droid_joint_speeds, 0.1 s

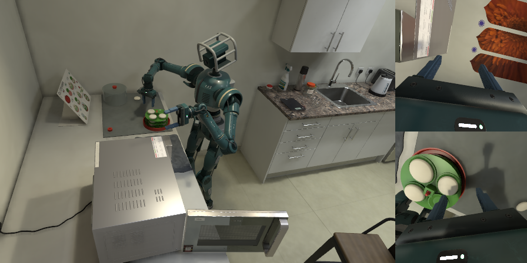R joints 85 69 -85 119 89 -91 21, 385 -293 1047, -1 1 -100, 48 -88 -1, 68. L joints 42 44 -12 125 23 -70 122, 560 291 1309, 100 -2 -9, 9 -2 100, 88. Torso joints 484. Base. Camera 1120 1242 2056, -51 -63 -59, -82 56 11

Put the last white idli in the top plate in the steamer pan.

[-0.09, 0.59, 0.09, -0.18, 0.03, 0.05, -0.72, 0.38, 0.00, 0.00, 0.00, -0.01, 0.00, 0.00, 0.00, 0.20, -0.001, 0.000, 0.000, 0.00]
